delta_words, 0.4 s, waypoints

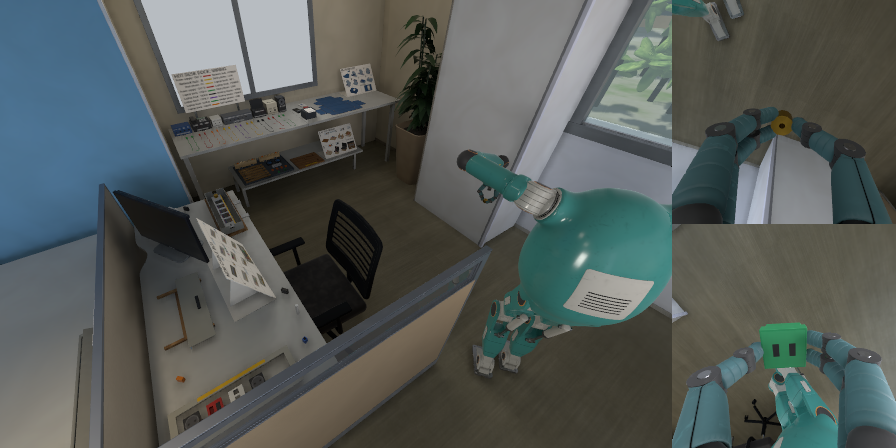R 1453 856 825, 1 100 -1, 13 -1 -99, 42, tips 0 -29 145, 12 29 146, -12 29 146. L 821 962 1280, 0 100 1, -79 -1 61, 14, tips 0 16 145, 12 -14 147, -12 -15 146. Base. Camera 1815, -2 66 75, 100 3 0

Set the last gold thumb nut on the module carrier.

R away 1 close 15t500528490i500476492m500476492 L right 0 tipaway 0 close 13t500486494i500511496m500510496 B599552592
